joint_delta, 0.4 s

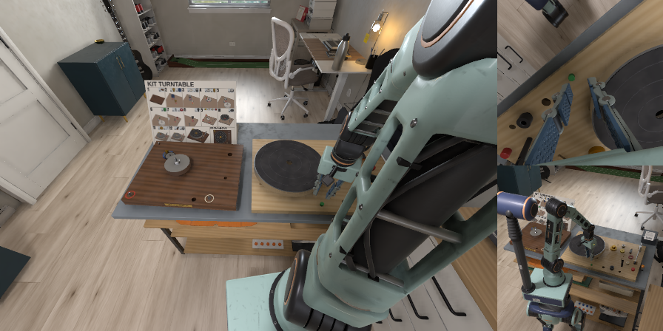R joints 29 6 -2 135 1 34 0, 324 -177 105, 8 -4 -100, 53 85 1, 30. Torso joints 355. Base. Camera -2 124 640, 66 -9 -74, -14 -99 0

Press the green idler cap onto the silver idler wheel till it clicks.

R516537488512503447486499
